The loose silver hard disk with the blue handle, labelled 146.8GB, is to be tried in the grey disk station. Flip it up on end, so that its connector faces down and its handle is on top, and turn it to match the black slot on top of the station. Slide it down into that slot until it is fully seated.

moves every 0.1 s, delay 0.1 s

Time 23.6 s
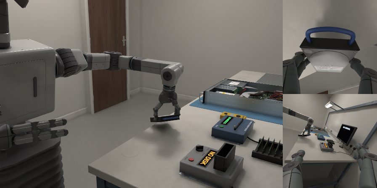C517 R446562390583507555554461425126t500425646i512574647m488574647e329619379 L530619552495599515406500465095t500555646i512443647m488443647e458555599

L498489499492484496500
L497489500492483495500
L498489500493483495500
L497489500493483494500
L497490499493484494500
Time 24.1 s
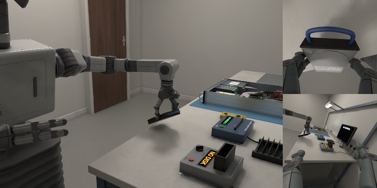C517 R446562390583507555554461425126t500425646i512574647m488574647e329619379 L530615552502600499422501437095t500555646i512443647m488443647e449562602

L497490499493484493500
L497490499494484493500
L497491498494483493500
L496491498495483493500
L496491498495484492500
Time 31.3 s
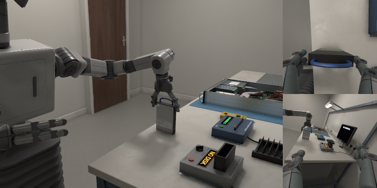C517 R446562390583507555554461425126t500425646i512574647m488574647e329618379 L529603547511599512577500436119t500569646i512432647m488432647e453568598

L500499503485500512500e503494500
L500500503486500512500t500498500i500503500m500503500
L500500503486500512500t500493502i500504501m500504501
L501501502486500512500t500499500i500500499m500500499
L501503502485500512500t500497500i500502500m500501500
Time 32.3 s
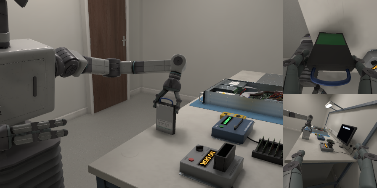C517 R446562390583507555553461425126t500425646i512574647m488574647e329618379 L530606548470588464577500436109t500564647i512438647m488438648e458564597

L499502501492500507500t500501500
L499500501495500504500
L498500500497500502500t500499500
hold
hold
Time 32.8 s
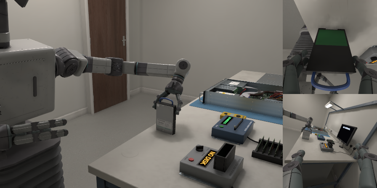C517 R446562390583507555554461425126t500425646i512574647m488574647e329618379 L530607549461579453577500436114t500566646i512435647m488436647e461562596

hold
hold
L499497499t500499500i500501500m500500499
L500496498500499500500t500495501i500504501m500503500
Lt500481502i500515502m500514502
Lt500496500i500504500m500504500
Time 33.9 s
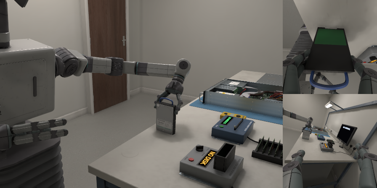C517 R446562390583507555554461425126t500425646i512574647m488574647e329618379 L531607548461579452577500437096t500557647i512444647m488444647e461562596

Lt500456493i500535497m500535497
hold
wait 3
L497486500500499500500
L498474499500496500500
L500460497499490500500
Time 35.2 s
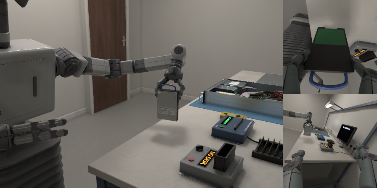C517 R446562390583507555554461425126t500425646i512574647m488574647e329618379 L533585544477578441593499463095t500556646i512444647m488444647e458566596

L510474474498481500500
L511476469498480500500
L514480464498480500500
L516483460498481499500
L518486456498481499500
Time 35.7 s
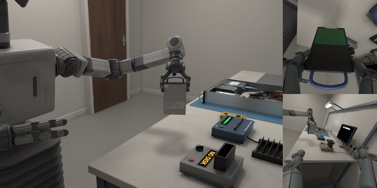C517 R446562390583507555554461425126t500425646i512574647m488574647e329618379 L540575529498576435600499496095t500556646i512444647m488444647e459565596

L519488452498481499500
L519491451498481499500
L519494450498482498500
L519496450498482498500
L520497450498482498500
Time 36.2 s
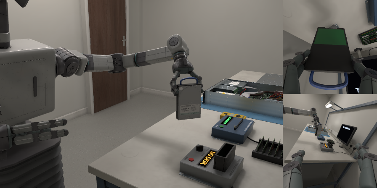C517 R446562390583507555554461425126t500425646i512574647m488574647e329618379 L550572507518574436597499525095t500556646i512444647m488444647e465556594

L520498449498482498500
L519500450498483498500e523443474
L519501450499482498500e525445465
L519503451499482498500
L518503451498481497500
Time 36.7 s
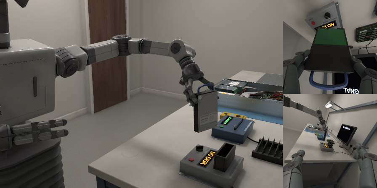C517 R446562390583507555554461425126t500425646i512574647m488574647e329618379 L563574479540573444582498557095t500556646i512444647m488444647e477525580

L515505456499481497500
L510506464499482498500
L507505474499484498500
L504505485500488498500
L502503491500492498500
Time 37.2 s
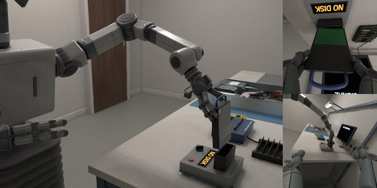C517 R446562390583507555554461425126t500425646i512574647m488574647e328618379 L570578460557570458562498579095t500556646i512444647m488444647e483504555

L500501497
hold
L499496501500500499500
L498496501
hold
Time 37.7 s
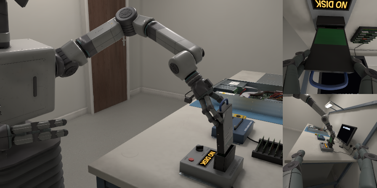C517 R446562390583507555554461425126t500425646i512574647m488574647e328618379 L571580459560570460558497582095t500556646i512444647m488444647e483502552

hold
L498497500499499499500
L499498500499499498500
L499500500
L498501500
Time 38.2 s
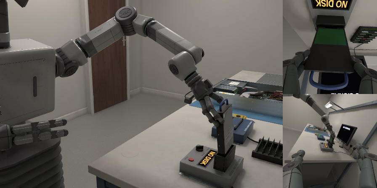C517 R446562390583507555554461425126t500425646i512574647m488574647e328618379 L571580459561569460557497582095t500556646i512444647m488444647e483501551

L497501501
L496500500
L496498500
L497498499500500501500
L501499498502500504500
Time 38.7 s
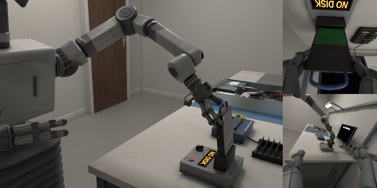C517 R446562390583507555554461425126t500425646i512574647m488574647e329618379 L571582459561569460557497582095t500556646i512444647m488444647e483501550

L505500497503500507500
L508502497503500508500
L508503498502500508500
L504501499
L500497499
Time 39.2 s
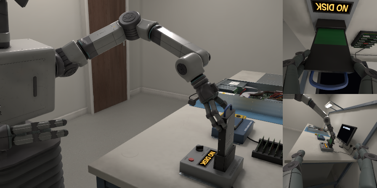C517 R446562390583507555554461425126t500425646i512574647m488574647e328618379 L574585457552578464557500582095t500556646i512444647m488444647e488508548

hold
hold
hold
L498496500500500500500
L498498500
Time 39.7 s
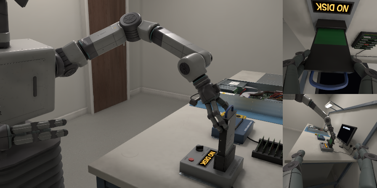C517 R446562390583507555554461425126t500425646i512574647m488574647e328618379 L574585457552578464557500582095t500556646i512444647m488444647e488508548

L498499500
L498501501
L498502501
L497503501
L497503500
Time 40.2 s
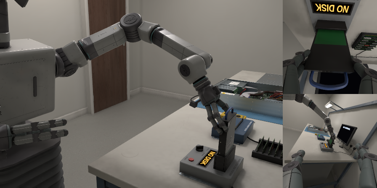C517 R446562390583507555554461425126t500425646i512574647m488574647e328618379 L574587457551578464557501582095t500556646i512444647m488444647e488509548

L497502500
L498502500
L498502501
L498502501
L498502501
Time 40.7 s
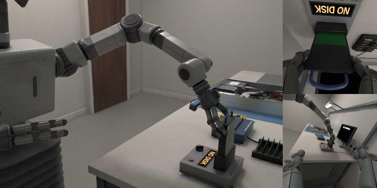C517 R446562390583507555554461425126t500425646i512574647m488574647e328618379 L574591457551578464557501582095t500556646i512444647m488444647e489510547

L498502500
L498502500
L498502500
L498502501
L497502501
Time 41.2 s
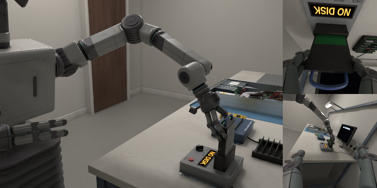C517 R446562390583507555554461425126t500425646i512574647m488574647e328618379 L574594457551578464557501582095t500556646i512444647m488444647e489510546

L497502500
L497503500
L498505500
L498507501
L498510501
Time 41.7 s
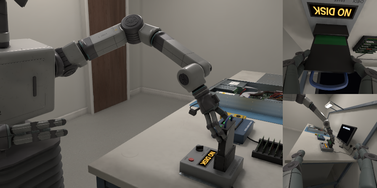C517 R445562390583507555553461425126t500425646i512574647m488574647e328618379 L574595457552577463557501582095t500556646i512444647m488444647e490511546

L498512501
L498514501
L498516502
L498518502
L498520502
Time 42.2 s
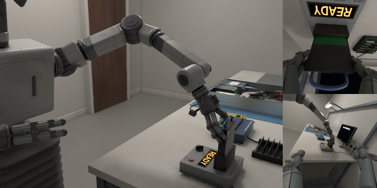C517 R445562390583507555553461425126t500425646i512574647m488574647e329618379 L574595457553576463557501582095t500557645i512445647m488445647e490511545

L497522502
L498525502
R502500500 L501499500500500500500
hold
hold
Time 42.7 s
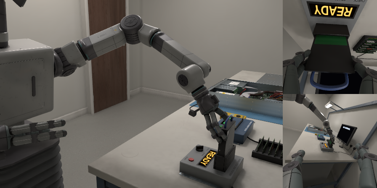C517 R446563390583507555554461425126t500425646i512574647m488574647e329619379 L574595457553576462557501582095t500557645i512445646m488445647e490511545

R497496501
hold
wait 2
L500498500
L500496500
L501494500
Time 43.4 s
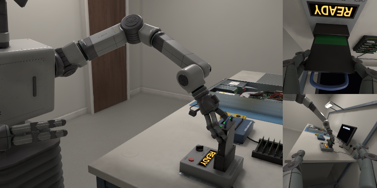C517 R446562390583507555554461425126t500425646i512574647m488574647e329618379 L574595457553576462557501582095t500557645i512445647m488445647e490510546

L500492500
hold
L500492499
hold
hold
L497496500500500500500
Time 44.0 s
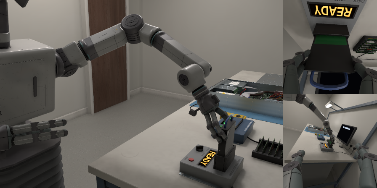C517 R446562390583507555554461425126t500425646i512574647m488574647e328618379 L574595457552577462557501582095t500557645i512445647m488445647e489510546

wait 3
L498497500t500465498i500528499m500528499
Lt500486501i500511501m500511501
Lt500501500i500499500m500499500
R499499500 Lt500501500i500499500m500499500
Lt500501500i500498500m500498500
Lt500501500i500498500m500498500
Lt500505500i500495500m500495500
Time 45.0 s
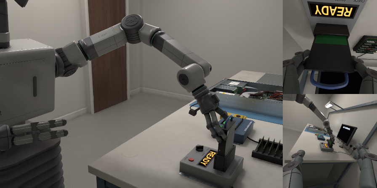C517 R446562390583507555554461425126t500425646i512574647m488574647e328618379 L574594457552576462557501582101t500560645i512442647m488442647e489510546

Lt500507500i500495500m500494500
Lt500504501m500497500
hold
Li500499500m500499500
L497492502500500499500t500505500i500493500m500493500
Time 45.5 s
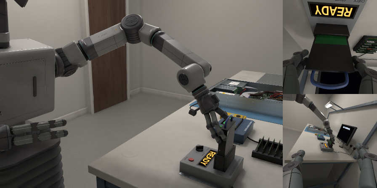C517 R446562390583507555554461425126t500425646i512574647m488574647e328618379 L574595457552577462557501582111t500566646i512437647m488438647e489510546

L496483504t500507500i500492500m500492500
L490470508
L483461512
L479454514
L480457514
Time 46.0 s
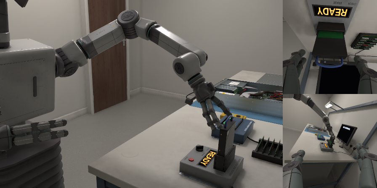C517 R446562390583507555554461425126t500425646i512574647m488574647e329618379 L569580461553576462557501582126t500572646i512429647m488429647e483503554

L483464511
L487473508e491497514
L493484505
L497494502
hold
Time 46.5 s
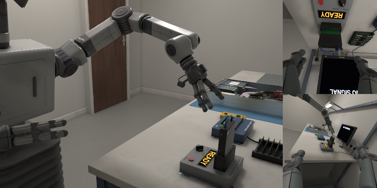C517 R446562390583507555554461425126t500425646i512574647m488574647e329618379 L564569465553576462557501582126t500573646i512429647m488429647e479501561

hold
hold
hold
hold
hold
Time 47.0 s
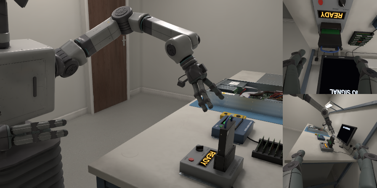C517 R446562390583507555554461425126t500425646i512574647m488574647e329618379 L564569465553576462557501582126t500573646i512429647m488429647e479501561

hold
hold
hold
hold
hold
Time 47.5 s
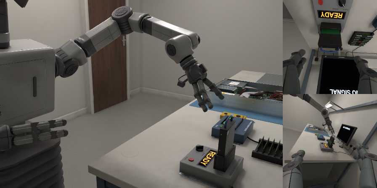C517 R446562390583507555554461425126t500425646i512574647m488574647e329618379 L564569465553576462557501582126t500573646i512429647m488429647e479501561

done
